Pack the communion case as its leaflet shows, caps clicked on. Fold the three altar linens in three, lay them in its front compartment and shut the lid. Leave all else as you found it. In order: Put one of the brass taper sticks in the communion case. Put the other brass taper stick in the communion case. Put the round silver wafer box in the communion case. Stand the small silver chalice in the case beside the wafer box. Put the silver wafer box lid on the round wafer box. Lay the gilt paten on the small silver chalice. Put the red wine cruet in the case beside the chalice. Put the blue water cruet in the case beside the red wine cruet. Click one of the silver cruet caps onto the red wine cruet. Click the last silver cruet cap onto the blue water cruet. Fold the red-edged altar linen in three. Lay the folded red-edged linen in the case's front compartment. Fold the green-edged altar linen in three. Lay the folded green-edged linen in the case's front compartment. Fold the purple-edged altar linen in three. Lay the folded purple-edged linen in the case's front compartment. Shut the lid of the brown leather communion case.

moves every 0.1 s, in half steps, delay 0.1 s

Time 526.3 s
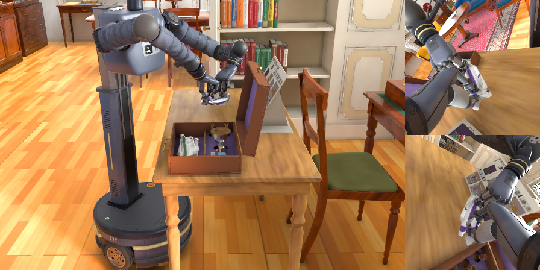C523 R503648698503600503567496574001t515539623i523555625m506555625r490543556l478542551e449557622 L520648718499600500567500574001t515466625i524451625m507449625r490457556l478458551e524620807

R472498462500484500500e464492478 L462498472500484500500
R469496454500480500500e448512463 L454496465500480500500
R465496448500478500500e431540451 L446496461500478500500
R461496444500476502500 L443494457500476500500
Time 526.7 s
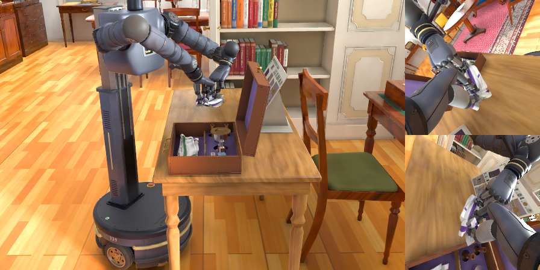C523 R496647688503600503556496583001t515539623i523555625m506555625r490543556l478542551e437560614 L510647711499600500556500583001t515466625i524451625m507449625r490457556l478458551e523623804

R461498442500474502500 L443496453500476500500
R467498442500474500500 L449496451500476500500
R473498438500476500500 L455498447498478500500
R479500436500478500500e450524485 L461498444498478500500
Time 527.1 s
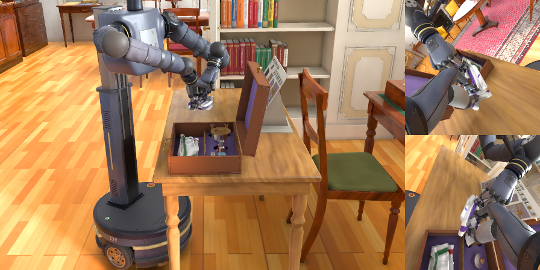C523 R489646675502600504540496592001t515539623i523555625m506555625r490543556l478542551e422570607 L499646699499600500540500592001t515466625i524451625m507449625r490457556l478458551e522627793

R485502432498480500500e462516490 L467500440500480500500
R489502430498480500500e468516492 L471500436500482500500
R493502428500480500500e474512494 L477500432500482500500
R497502426500482502500 L481502430500482498500
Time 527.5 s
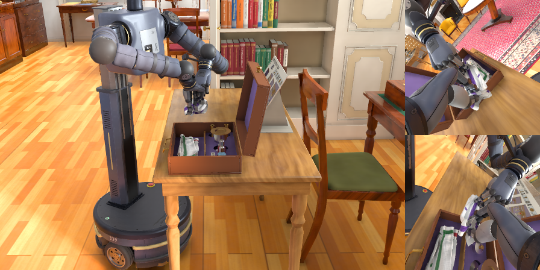C523 R486647660502600504525496597001t515539623i523555625m506555625r490543556l478542551e414574605 L492646685499600500526500596001t515466625i524451625m507449625r490457556l478458551e520630778

R499502426498484502500 L483502430500482498500
R497502428498484500500 L483502430500484500500
R497502426500484500500 L483502428498484500500
R499502426500484500500e504504500 L483502428498484500500
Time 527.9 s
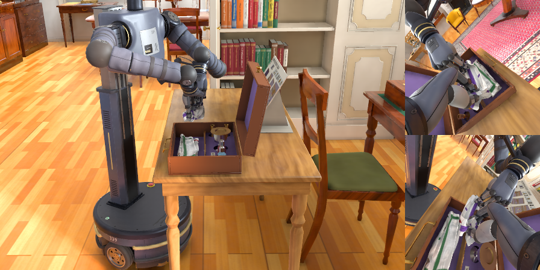C523 R485647643501600504513496599001t515539623i523555625m506555625r490543556l478542551e412576605 L489647670499600500514500599001t515466625i524451625m507449625r490457556l478458551e516630763

R499504432498484500500e510500502 L483502434498484500500
R499504440498484502500e512502502 L485502440500486498500
R499502450498488502500e514504502 L489502452500488498500
R500500462500492500500e510496502 L492500462498490500500
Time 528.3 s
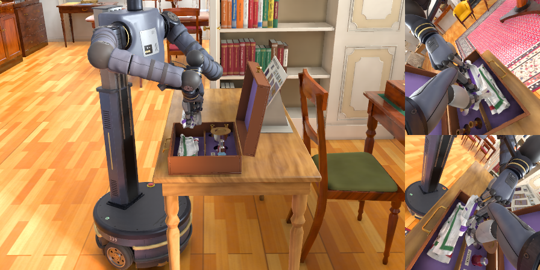C523 R485648630500600504502496600001t516539623i523555625m506555625r490543556l478542551e414577605 L485648656500600501503499600001t515466625i524451625m507449625r490457556l478458551e511629750

R500500476500494500500e510496502 L494500474498494500500
R500498486498496500500e504502500 L496500486e502488488
R500500494 L498500494500498500500e508486496
hold
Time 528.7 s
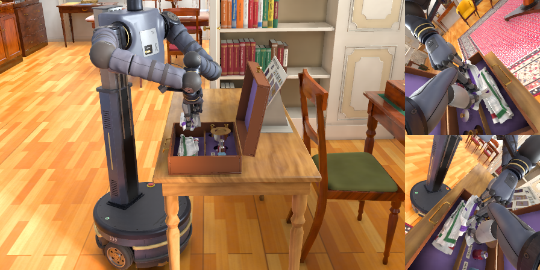C523 R485648626500600504499496600001t516539623i523555625m506554625r490543556l478542551e415577605 L485648652500600500500500600001t515466625i524451625m507449625r490457556l478458551e511627747

hold
hold
R500502500 L500502500
R500506500 L500508500
R500514498 L502514500
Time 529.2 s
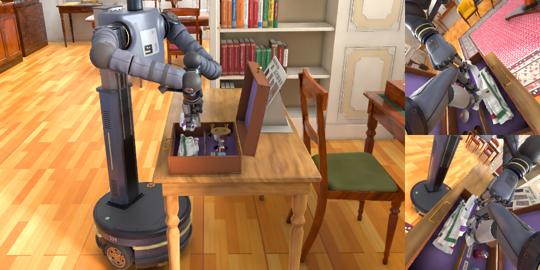C523 R485649626500600503499497600001t516539623i523555625m506554625r490543556l478542551e415577605 L484648652499600500499500600001t515466625i524451625m507449625r490457556l478458551e511628747

R502522496 L502520498
R502528496 L500528496
R502534496 L500536496
R500540496 L502540496
